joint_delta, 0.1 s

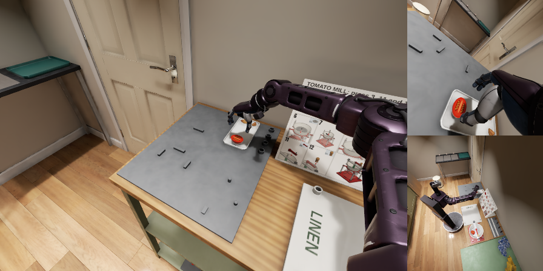R joints 97 50 -109 68 113 -42 -25, 625 -280 109, 5 -1 -100, 84 55 3, 59, tips 13 4 105, 20 75 106, 5 75 105, -8 34 55, -18 33 50. Torso joints 661. Base. Head -14 41. Camera 133 -23 530, 73 -18 -66, -24 -97 0

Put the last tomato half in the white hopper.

R470469489449488521557501t500500500i500500500m500501500l500500500 B500500500
